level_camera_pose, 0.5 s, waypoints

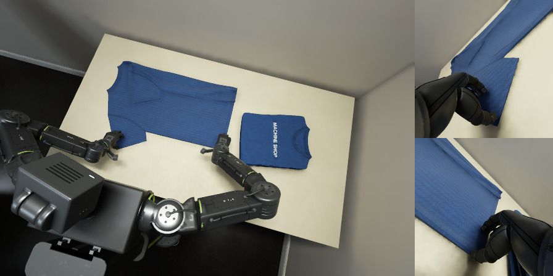R 95 1129 283, 0 100 0, 28 0 96, 42, tips 13 12 105, 18 67 105, 3 67 105, -11 68 102, -23 69 92. L -413 1129 286, 0 100 0, -27 0 -96, 42, tips 13 -12 104, 18 -66 105, 3 -67 105, -11 -68 103, -23 -69 92. Base. Camera 1156, 3 96 27, 100 -3 0
R524782321500600500528500596042t500500500i500500500m500500500r500500500l500500500 L397782322500600500473500404042t500500500i500500500m500500500r500500500l500500500 B500500500

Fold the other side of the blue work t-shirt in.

R524786322500600500527500596043t500499500 L396786322500600500473500404042m500499500l500499500
